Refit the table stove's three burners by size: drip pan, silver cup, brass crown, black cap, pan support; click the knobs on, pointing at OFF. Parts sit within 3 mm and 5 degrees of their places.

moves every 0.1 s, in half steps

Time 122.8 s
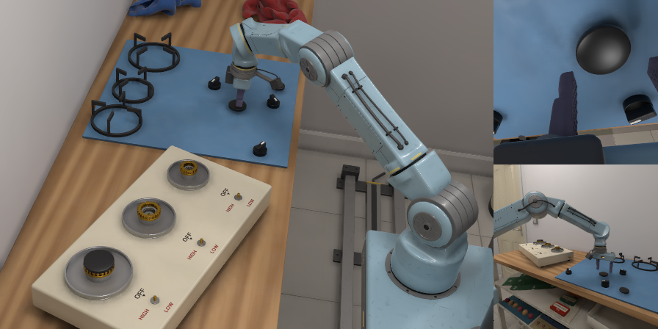C540 R522804672499600499512501599058e561723608

R489522498
R496524500
R497522501
R497516501500500500495
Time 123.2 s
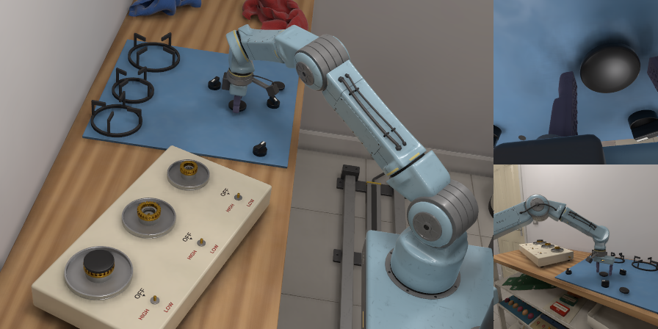C540 R520809672499600499512501599058e560726608

R501506503
R501502506
hold
hold
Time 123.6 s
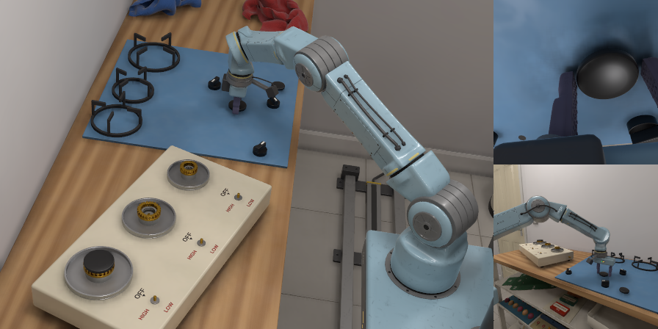C540 R520810673499600499512501599053e560727609

R500498500
R500498500500500500493
hold
R500500500
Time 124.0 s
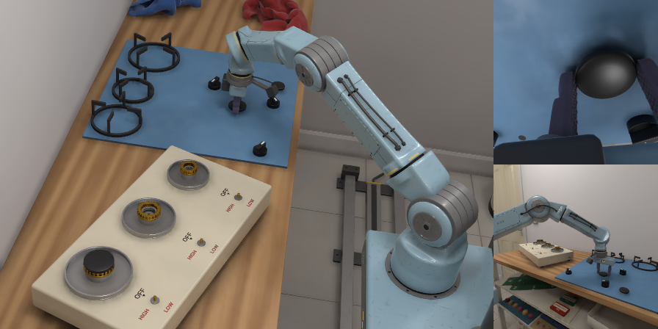C540 R520810673499600499512501599048e560727609

R500500500500500500495
hold
hold
R500490500
R499474497
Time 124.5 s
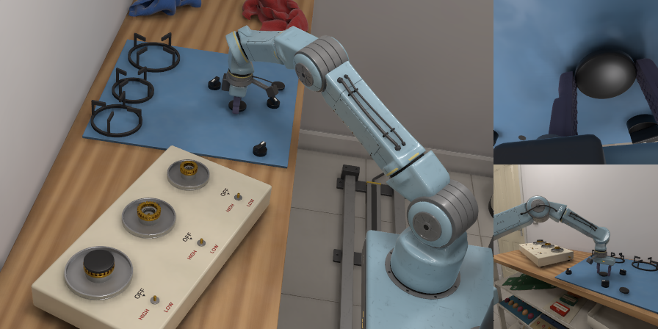C540 R520810673499600499512501599048e560726609

R493456481
R484446451
R474448426
R470454414
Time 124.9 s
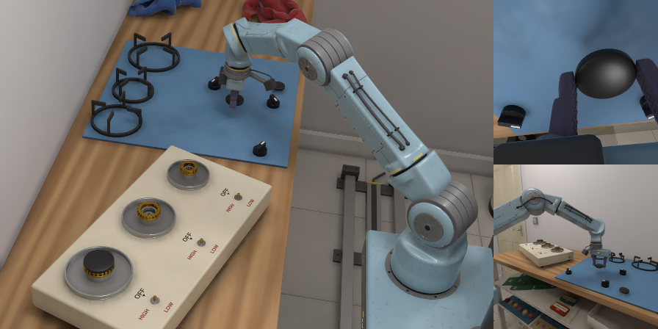C540 R517799664499600500512500599048e559717601

R467460407
R466464405
R466470405
R466472405e489466431
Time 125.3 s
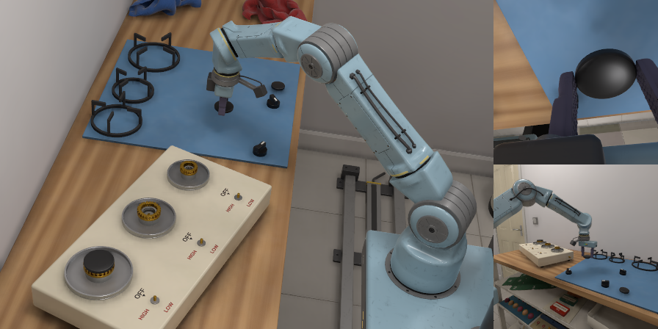C540 R509791643499600500512500599048e558706587

R464472404
R465474402
R465476402
R465478402
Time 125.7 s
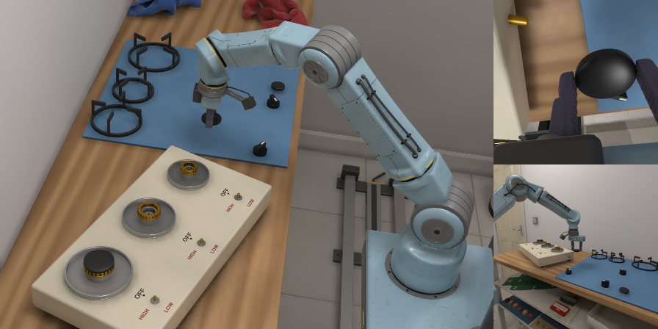C540 R502786622499600500512500599048e557700572

R464480401
R464480401
R464482404
R464484401
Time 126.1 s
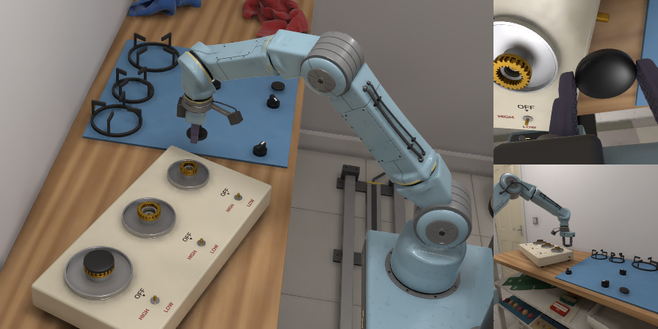C540 R494782601499600500512500599048e557697560

R465486402
R465486399
R463488398
R462492400
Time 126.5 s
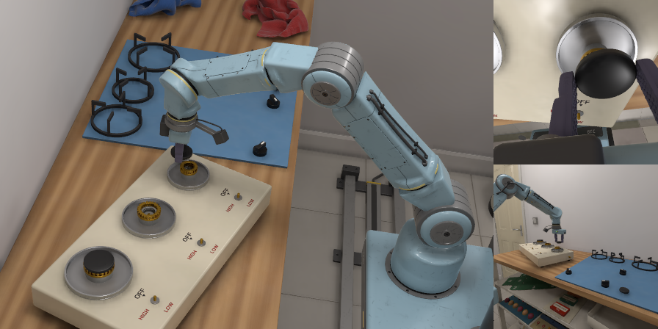C540 R486779579499600500512500599048e555696549

R464496401e487510446
R464498401e487514446
R463502398e485518450
R466506405e484522454
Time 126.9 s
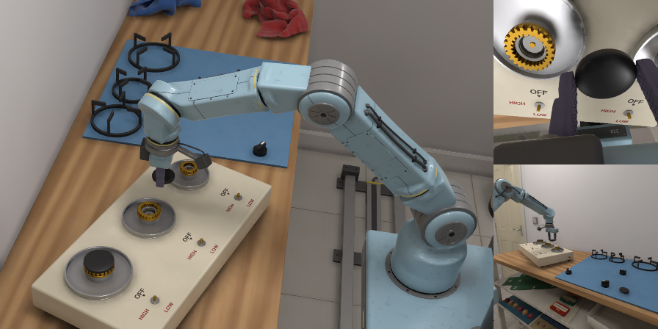C540 R478778557500600500512500599048e552699538

R471510420
R478512441
R488510464
R495504485
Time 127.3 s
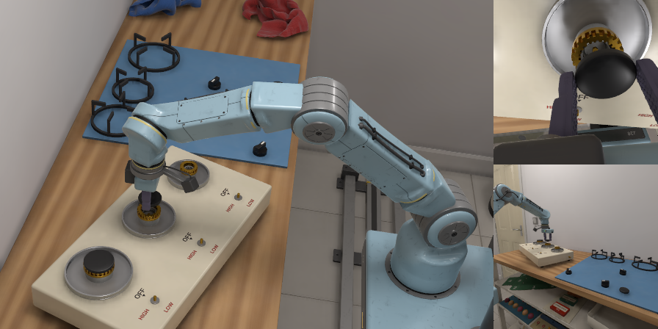C540 R473781543500600500512500599048e549703532

hold
hold
R500500500
hold
R500508500
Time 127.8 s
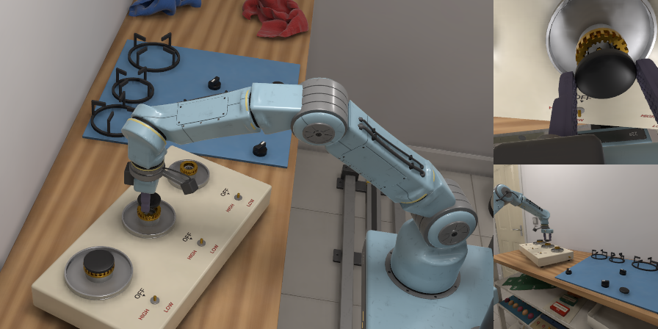C540 R472781543500600500512500599048e549703531

R499518502
R499522502
R502520501
R502516501
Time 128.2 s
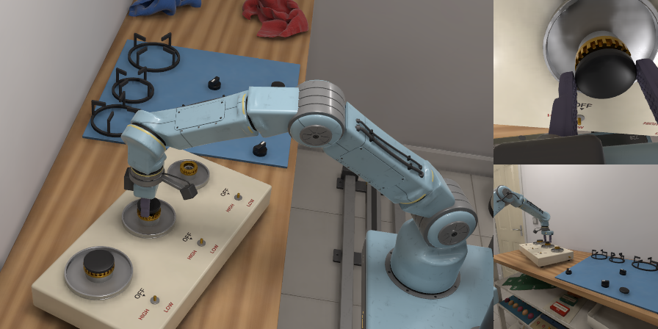C540 R473785543500600500512500599048e548705531

R500512500
hold
hold
R500500500500500500510
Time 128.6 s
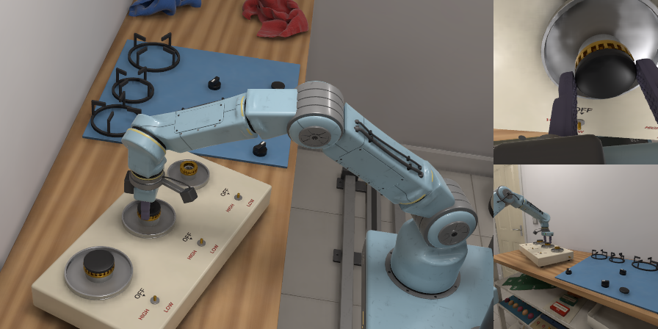C540 R472787543500600500512500599048e548705531

hold
R500500500500500500506
hold
hold
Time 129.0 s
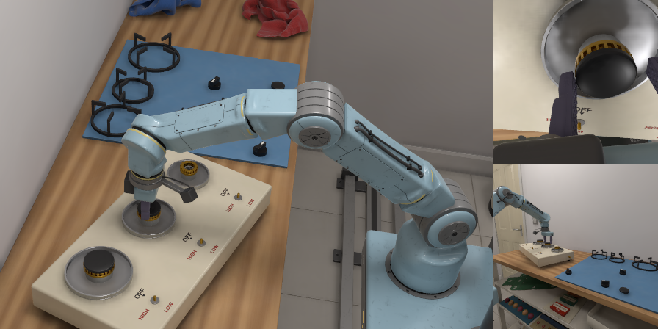C540 R472787543500600500512500599057e548705531

R499496497
R499490494
R500476496
R503466502
